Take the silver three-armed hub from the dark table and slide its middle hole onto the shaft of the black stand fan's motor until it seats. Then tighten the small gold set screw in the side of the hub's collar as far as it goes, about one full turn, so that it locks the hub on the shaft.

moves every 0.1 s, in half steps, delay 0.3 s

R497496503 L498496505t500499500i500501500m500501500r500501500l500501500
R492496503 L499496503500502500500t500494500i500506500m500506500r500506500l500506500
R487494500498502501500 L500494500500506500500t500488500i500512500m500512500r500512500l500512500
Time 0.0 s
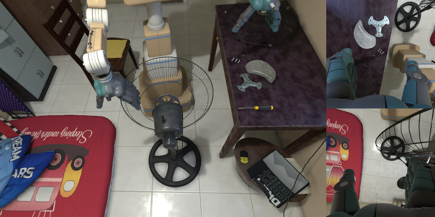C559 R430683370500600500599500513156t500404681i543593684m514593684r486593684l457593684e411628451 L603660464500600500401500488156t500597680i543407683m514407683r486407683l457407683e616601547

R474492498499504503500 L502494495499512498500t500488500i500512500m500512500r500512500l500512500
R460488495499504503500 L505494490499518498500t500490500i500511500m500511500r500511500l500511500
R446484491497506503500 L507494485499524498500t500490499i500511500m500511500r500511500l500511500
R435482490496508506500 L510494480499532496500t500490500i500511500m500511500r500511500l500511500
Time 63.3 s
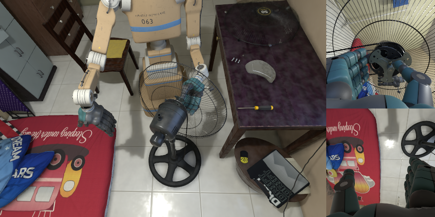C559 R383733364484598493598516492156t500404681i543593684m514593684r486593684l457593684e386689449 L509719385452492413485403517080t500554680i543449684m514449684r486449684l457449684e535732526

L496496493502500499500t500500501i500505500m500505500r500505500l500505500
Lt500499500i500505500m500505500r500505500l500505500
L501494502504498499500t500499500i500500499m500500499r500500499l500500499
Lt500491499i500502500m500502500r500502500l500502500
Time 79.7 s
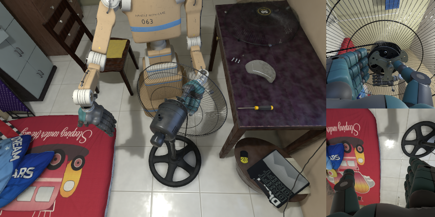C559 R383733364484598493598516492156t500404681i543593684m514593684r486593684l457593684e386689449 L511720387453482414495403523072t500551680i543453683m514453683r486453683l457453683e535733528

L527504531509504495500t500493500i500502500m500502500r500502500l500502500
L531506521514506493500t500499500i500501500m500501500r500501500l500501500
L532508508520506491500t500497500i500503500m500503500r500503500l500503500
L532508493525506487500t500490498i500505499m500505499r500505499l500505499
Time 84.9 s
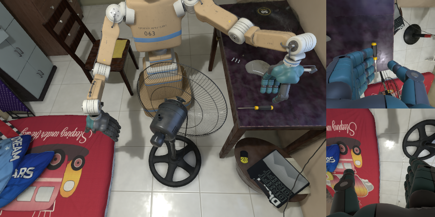C559 R384756364484598494598516493156t500404681i543593684m514593684r486593684l457593684e384714449 L620700382498598480492480402041t500535680i543468684m514468684r486468684l457468684e588669465

R499534503e504538488 L495532504e498540488
R499532503e502538489 L496528506e498540488
R498522501e501536485 L498520505e500534487
Re502524487 L498508505e497520486
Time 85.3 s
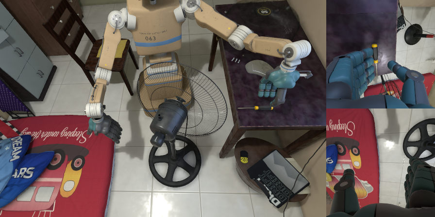C559 R384765365484598494598516493156t500404681i543593684m514593684r486593684l457593684e383723448 L620708382498598480492480402041t500535680i543468684m514468684r486468684l457468684e590679465

L498496505
hold
L498496505
hold
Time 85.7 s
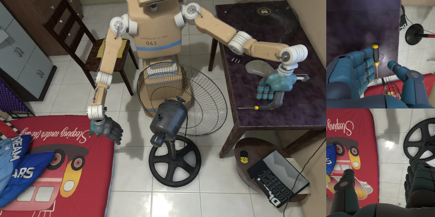C559 R384768364484598493598516493156t500404681i543593684m514593684r486593684l457593684e381729447 L620711382498598480492479402041t500535680i543468684m514468684r486468684l457468684e592685464

hold
L498508505502498499500
L498516507508498499500
L499532509515496499500
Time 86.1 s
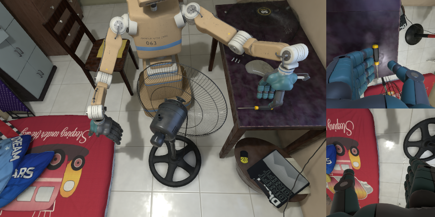C559 R384768364484598494598516493156t500404681i543593684m514593684r486593684l457593684e381729447 L620711382498598480492480402041t500535680i543468684m514468684r486468684l457468684e591684464

L498544511518496498500
L498548511518496498500
L497540510514498497500
L497524510508498497500
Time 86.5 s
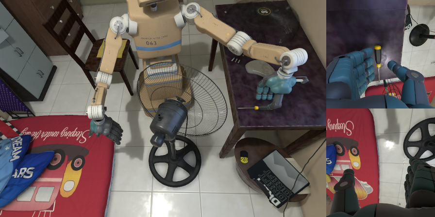C559 R384768364484598494598516493156t500404681i543593684m514593684r486593684l457593684e381729447 L621718384499599489494489401041t500535680i543468684m514468684r486468684l457468684e588684461

L496514508
hold
hold
hold
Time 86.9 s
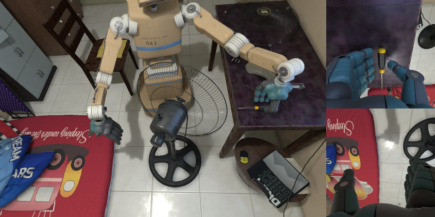C559 R384768364484598494598516493156t500404681i543593684m514593684r486593684l457593684e381729447 L621725384500600496495496400041t500535680i543468684m514468684r486468684l457468684e585684458

L498500505
L498504505
L498506505
L499508503
L499508503
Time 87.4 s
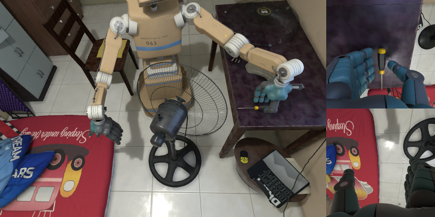C559 R383768364484598494598516493156t500404681i543593684m514593684r486593684l457593684e381729447 L621726384500600496495496400041t500535680i543468684m514468684r486468684l457468684e585684458

L498506505
L496504508
L496504506
L496504506
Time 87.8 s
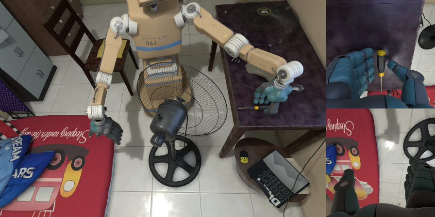C559 R384768364484598494598516493156t500404681i543593684m514593684r486593684l457593684e381729447 L621728383500600496495496400041t500535680i543468684m514468684r486468684l457468684e585684458

L496504506
L496496508
hold
hold
